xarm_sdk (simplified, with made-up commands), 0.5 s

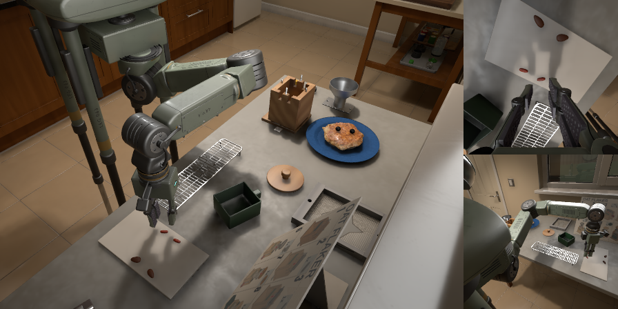R 622 -230 60, 0 0 -100, -80 -60 0, 29. Base. Camera 1089 -464 711, -53 52 -67, 69 72 1
arm.set_servo_cartesian([621.9, -230.3, 60.4, 180.0, -0.2, -53.3])
arm.set_gripper_position(206)
base.move(0.0, 0.0, 0.0)

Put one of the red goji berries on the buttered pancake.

arm.set_servo_cartesian([621.8, -231.8, 26.8, 180.0, -0.2, -53.4])
